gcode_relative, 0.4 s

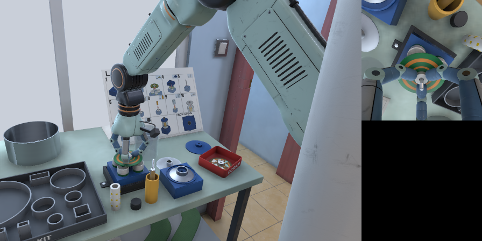R 500 173 81, -1 0 -100, -7 100 0, 17, tips 0 -17 132, 14 8 132, -14 8 132. Camera -107 358 503, 79 -46 -41, -46 -88 10

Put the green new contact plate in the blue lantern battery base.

G91 G1 X0.2 Y0.2 Z-5.8 A0.0 B0.0 C0.0 S2.0
M100 (thumb) 0.0 -0.1 1.2
M100 (middle) 0.5 -1.4 0.3
